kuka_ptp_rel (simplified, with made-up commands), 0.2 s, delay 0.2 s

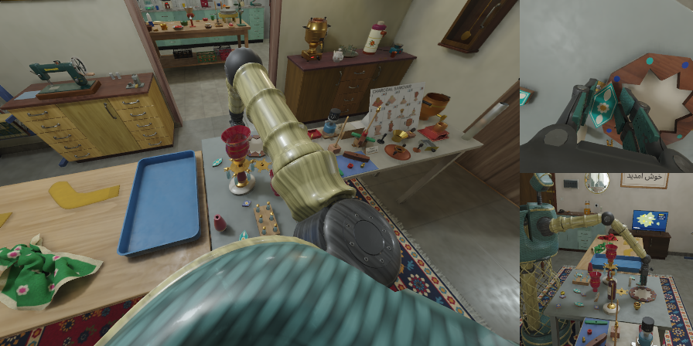R joints 107 25 -13 63 8 -43 -10, 822 -647 62, 0 0 -100, -41 -91 0, 40. Torso joints 831. Base. Head -48 49. Camera 103 -58 817, 44 -48 -76, -74 -67 0

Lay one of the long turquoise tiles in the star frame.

PTP_REL {A1 -1.06, A2 2.33, A3 1.75, A4 -2.99, A5 -2.50, A6 -1.50, A7 -7.88}
GRIP(30.1)
